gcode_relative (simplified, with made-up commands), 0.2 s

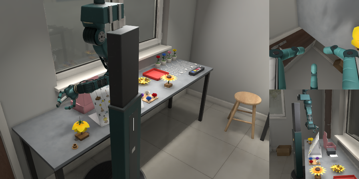R 271 159 236, 54 44 -72, -83 42 -36, 60, tips 0 -38 144, 33 19 144, -33 19 144. Base. Camera -724 1050 996, 41 -79 -46, -89 -46 0

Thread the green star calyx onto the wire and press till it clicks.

G91 G1 X4.8 Y2.6 Z2.5 A0.1 B-0.4 C0.3 S59.7
